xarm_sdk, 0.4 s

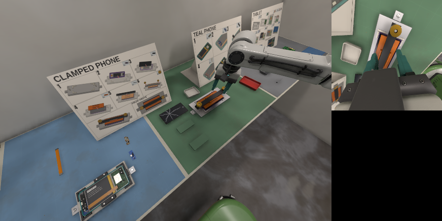R 701 -329 84, 0 -1 -100, -86 -51 0, 48. Base. Head -35 55. Camera 501 154 516, 47 -33 -82, -57 -82 0
arm.set_servo_cartesian([700.9, -329.2, 84.0, 180.0, -0.5, -59.2])
arm.set_gripper_position(432)
base.move(0.0, 0.0, 0.0)
head.move(-35.0, 55.1)

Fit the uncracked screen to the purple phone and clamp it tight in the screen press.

arm.set_servo_cartesian([700.2, -253.8, 84.5, 179.7, -0.2, -17.8])
base.move(0.0, 0.1, 0.0)
